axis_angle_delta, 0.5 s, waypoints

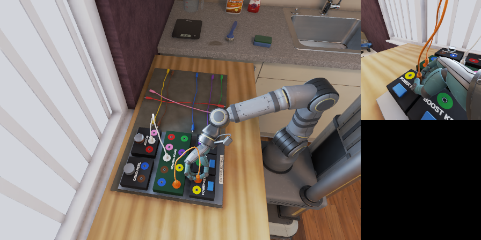R 420 244 950, -24 71 -67, 94 34 3, 0, tips 19 29 91, 15 49 93, 5 29 85. Base. Camera 436 521 1623, 9 -61 -79, -99 -14 -1

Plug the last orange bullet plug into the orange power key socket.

position: 0.5 -1.6 1.4; rotation: 0.64 0.76 0.08 0.9; gripper: 1.0; thumb: -0.3 -0.8 0.1; index: -0.1 0.8 -0.1; middle: 0.0 0.3 -1.6
base: 0.0 0.0 0.0
